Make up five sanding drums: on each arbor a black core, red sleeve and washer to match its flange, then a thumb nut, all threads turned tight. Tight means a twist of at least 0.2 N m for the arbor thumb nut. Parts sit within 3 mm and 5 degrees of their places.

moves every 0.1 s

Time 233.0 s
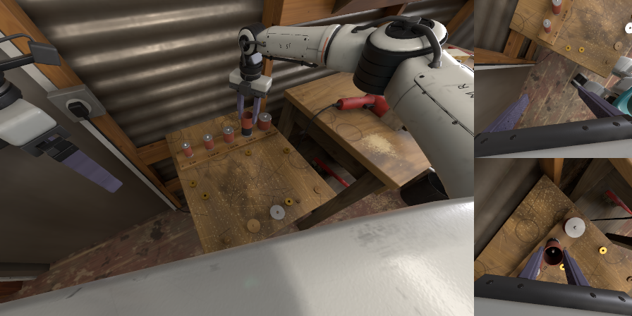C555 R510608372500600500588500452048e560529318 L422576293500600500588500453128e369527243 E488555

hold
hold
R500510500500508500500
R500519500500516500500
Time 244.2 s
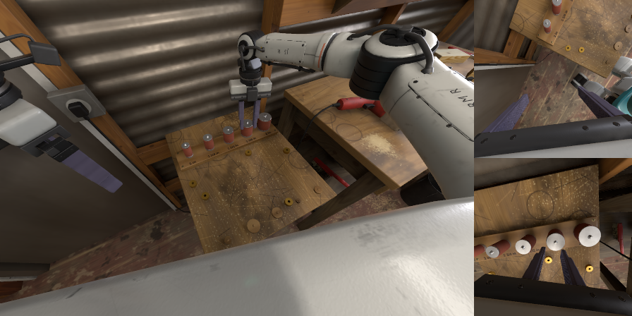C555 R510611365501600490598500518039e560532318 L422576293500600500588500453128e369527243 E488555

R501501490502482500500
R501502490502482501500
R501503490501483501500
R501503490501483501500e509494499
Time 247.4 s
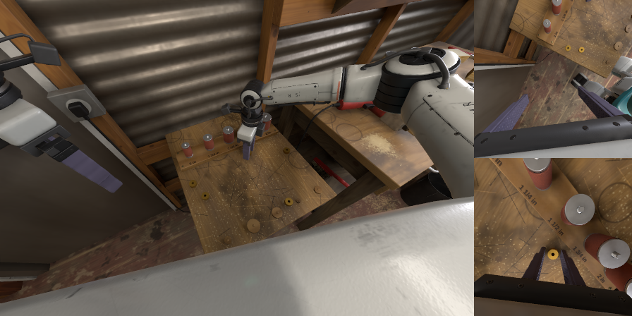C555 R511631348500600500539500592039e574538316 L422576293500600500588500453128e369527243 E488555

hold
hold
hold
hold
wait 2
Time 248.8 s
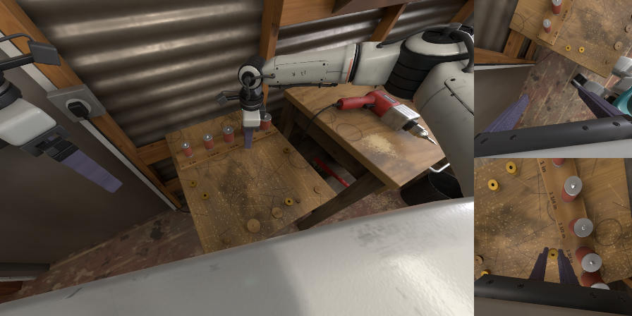C555 R509616349500600500495500600024e574531316 L422575293500600500588500453128e369526243 E488555

R494488504500482500500
R494488505500482500500
R493489505500482500500
R491490505500482500500
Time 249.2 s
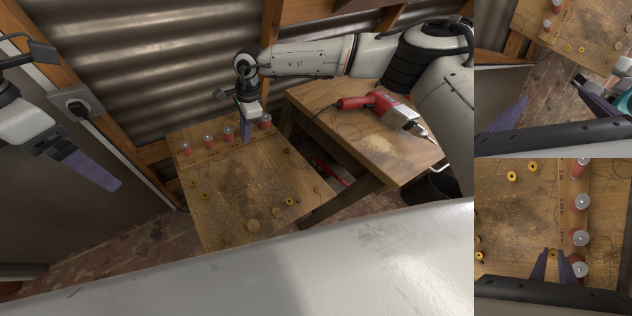C555 R506611351500600500468500595024e571529317 L422575293500600500588500453128e369526243 E488555

R491492507500482500500
R490493508500482500500
R490494507500482500500
R489495508500482500500
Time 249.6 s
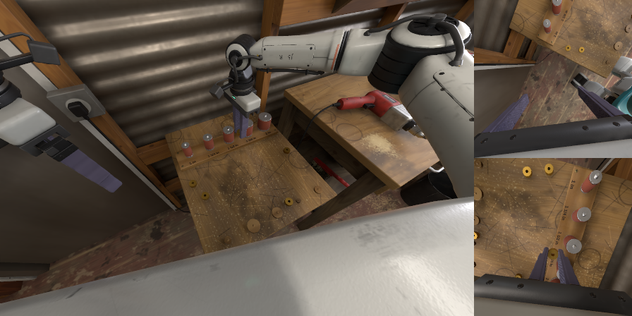C555 R502609354500600500446500584024e566529317 L422575293500600500588500453128e369526243 E488555

R488496508501482500500
R488497509501481500500
R488496510500481500500
R487496510500482500500
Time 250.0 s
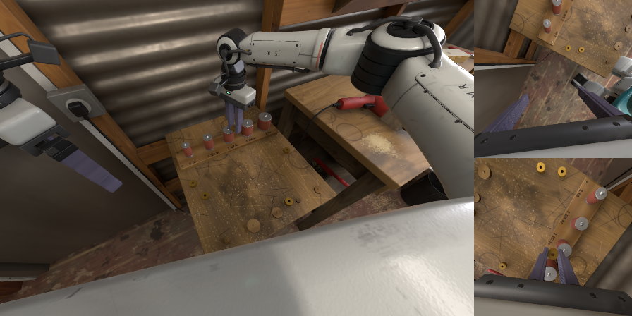C555 R496607359500600500422500563024e559530318 L422575293500600500588500453128e369526243 E488555

R485496510501483500500
R485497510501484500500
R489501508500488500500
R493504505500494500500
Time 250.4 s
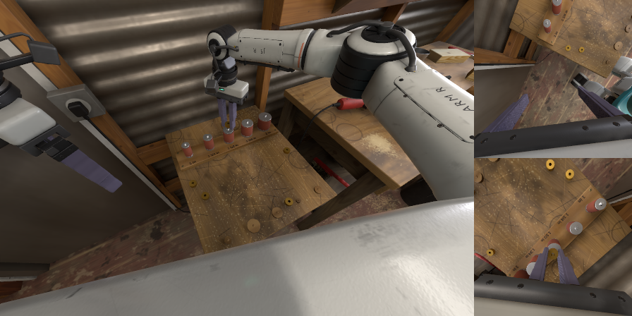C555 R491606362500600500411501546024e551531317 L423575293500600500588500453128e369526243 E488555

R497503503
R499501501501499501500
hold
R501499500500500500500
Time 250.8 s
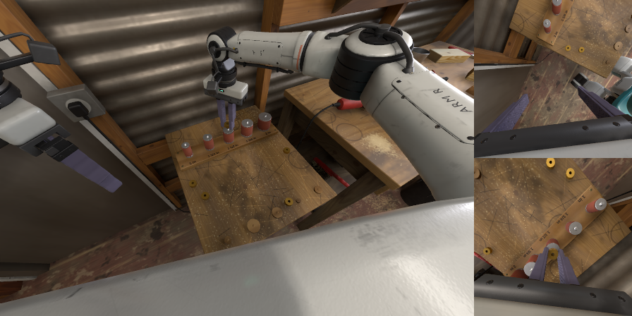C555 R490607363499600501411499545024e550531317 L422575293500600500588500453128e369526243 E488555

R500499500
hold
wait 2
R500501500
R500504500
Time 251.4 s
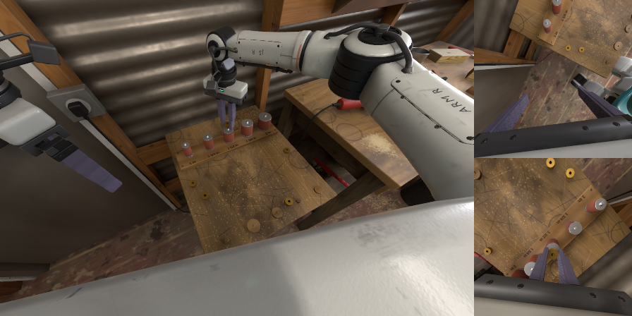C555 R490607363500600500411500545024e550532317 L422575293500600500588500453128e369526243 E488555

R500505500499504500500
R500505500500512500500
R500504500500517500500
R500503500500519500500
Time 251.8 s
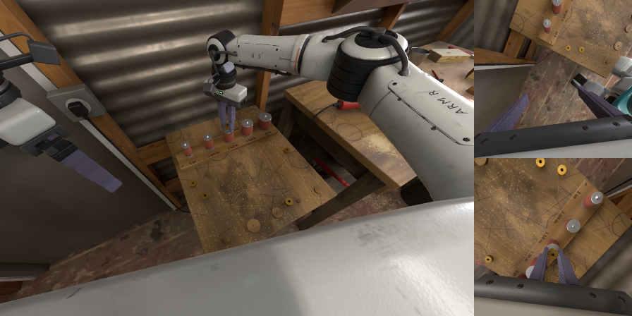C555 R490609363500600500418500558024e550533317 L422575293500600500588500453128e369526243 E488555

R500502500500515500500
hold
hold
hold
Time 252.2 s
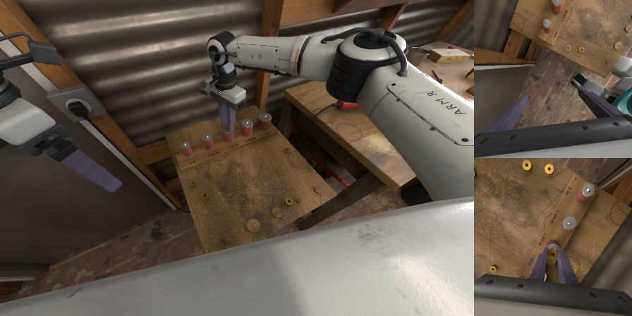C555 R490610363500600500427500568024e549533317 L422575293500600500588500453128e369526243 E488555

R500501500500522500500
R500501500500544500500
R499501500500552500500
R499501500500552500500e500495499
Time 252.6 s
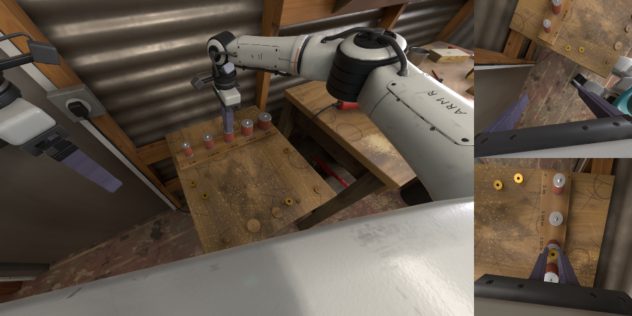C555 R490610363500600500470500595024e549532317 L422575293500600500588500453128e369526243 E488555

R500501500500552500500
R500501500500552500500
R500501500500552500500
R500501500500552500500
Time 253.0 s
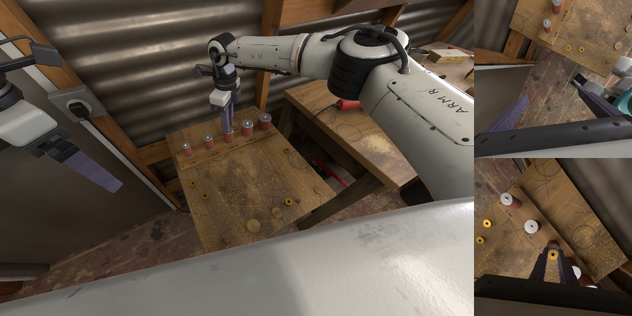C555 R490610363500600500546500589024e549531317 L422576293500600500588500453128e369527243 E488555

R500501501500552500500
R500501501500553499500
R500501501500553499500
R500501500500552500500
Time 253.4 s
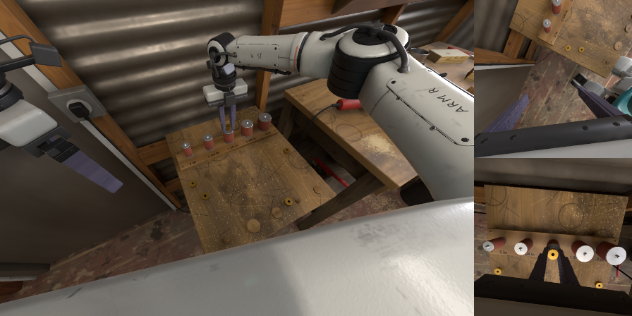C555 R490610363500600500595500530024e549531317 L422576293500600500588500453128e369527243 E488555

R500501500500552500500
R500501500500552500500
R500501501500552500500
R500501501500552499500e497494498
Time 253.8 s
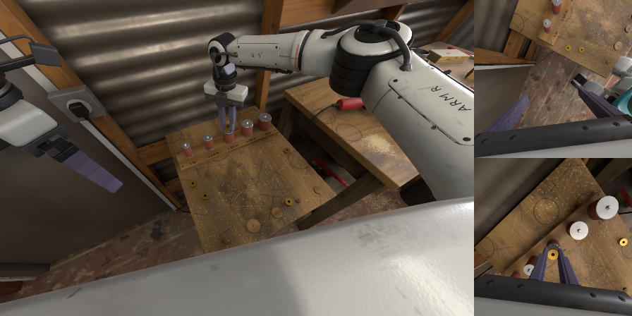C555 R490610363499600500589500454024e549530317 L422576293500600500588500453128e369527243 E488555

R500501500500553499500
R500501500500553499500
R500501500500552500500
R500501500500552500500
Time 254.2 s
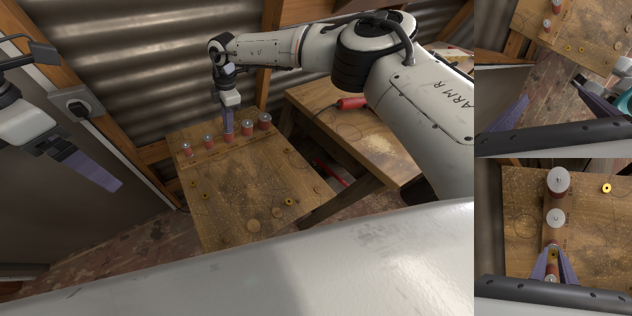C555 R491610363500600500530500404024e548527317 L422575293500600500588500453128e369527243 E488555

R500501500500552500500
R500501500500549500510
R500501500500531500500
hold
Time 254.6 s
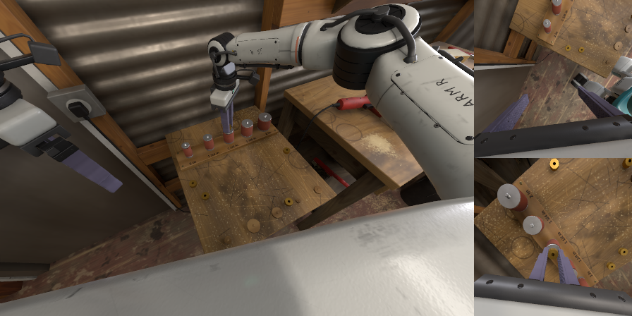C555 R491610363500600500465500406024e548526317 L422576293500600500588500453128e369527243 E488555

hold
hold
hold
hold
hold
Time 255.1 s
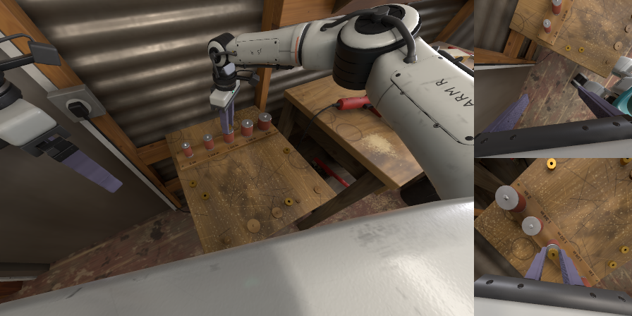C555 R491610363500600500464500407034e548526317 L422576293500600500588500453128e369527243 E488555

R500500500499477500500
R500500500499454500500
R500500500500446500500
R500500501501445500500
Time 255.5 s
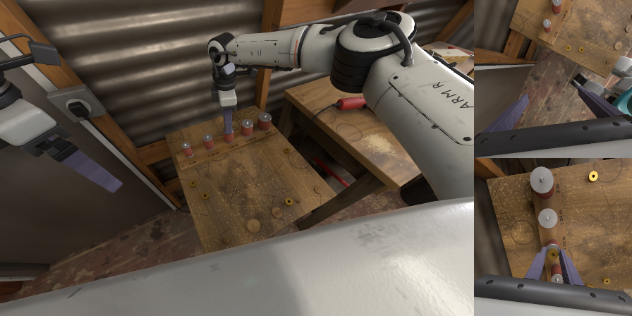C555 R491610363500600500528500404034e548528317 L422576293500600500588500453128e369527243 E488555

R500500501500445500500
R500500500500445500500
R499500500500445500500
R500500500500445500500
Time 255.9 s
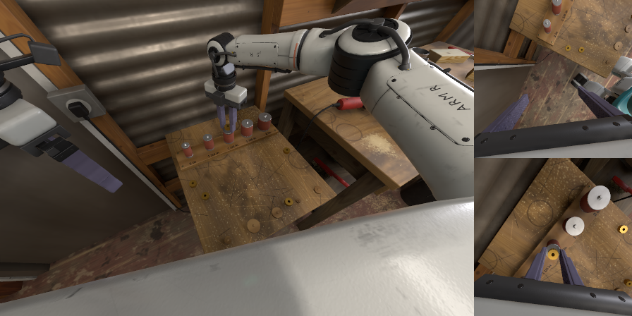C555 R490610363500600500590500455034e548529317 L422576293500600500588500453128e369527243 E488555

R500500500500445501500
R500500500500445501500
R500500500500445500500
R500500500500445500500
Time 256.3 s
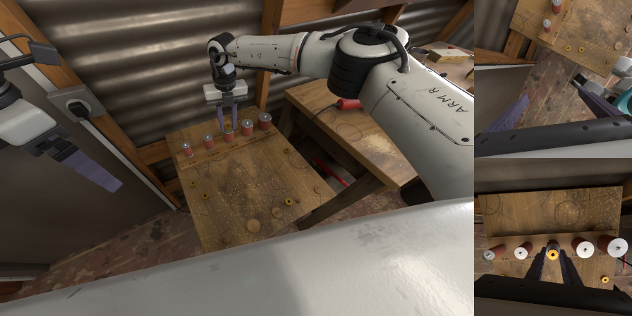C555 R490610363500600500593500536034e549531317 L422576293500600500588500453128e369527243 E488555

R500500500500445500500
R501500500500445500500e501500500
R500500500500445500500
R500499500500445501500
